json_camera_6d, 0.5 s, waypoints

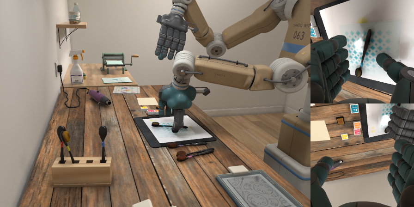R 42 -221 1199, -29 95 8, 15 13 -98, 128, tips 0 -78 180, 43 76 183, 14 76 183, -14 76 183, -43 76 183. L 73 61 1067, -8 71 70, 11 70 -70, 61, tips 0 45 180, 43 -42 184, 14 -42 184, -14 -42 184, -43 -42 184. Camera 433, 3 -95 -30
{"right": {"position": [0.042, -0.221, 1.199], "rotation": [0.945, 0.273, 0.180, 0.149, 0.130, -0.980], "gripper": 0.128, "thumb": [0.000, -0.078, 0.180], "index": [0.043, 0.076, 0.183], "middle": [0.014, 0.076, 0.183], "ring": [-0.014, 0.076, 0.183], "little": [-0.043, 0.076, 0.183]}, "left": {"position": [0.073, 0.061, 1.067], "rotation": [0.990, -0.020, 0.137, 0.111, 0.704, -0.702], "gripper": 0.061, "thumb": [0.000, 0.045, 0.180], "index": [0.043, -0.042, 0.184], "middle": [0.014, -0.042, 0.184], "ring": [-0.014, -0.042, 0.184], "little": [-0.043, -0.042, 0.184]}}

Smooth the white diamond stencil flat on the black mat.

{"right": {"position": [0.042, -0.221, 1.198], "rotation": [0.945, 0.273, 0.180, 0.149, 0.129, -0.980], "gripper": 0.128, "thumb": [0.000, -0.078, 0.180], "index": [0.043, 0.075, 0.183], "middle": [0.014, 0.075, 0.183], "ring": [-0.014, 0.075, 0.183], "little": [-0.043, 0.076, 0.184]}, "left": {"position": [0.072, 0.060, 1.075], "rotation": [0.990, -0.019, 0.136, 0.110, 0.708, -0.697], "gripper": 0.061, "thumb": [0.000, 0.045, 0.181], "index": [0.043, -0.042, 0.184], "middle": [0.014, -0.042, 0.184], "ring": [-0.014, -0.042, 0.184], "little": [-0.043, -0.042, 0.184]}}
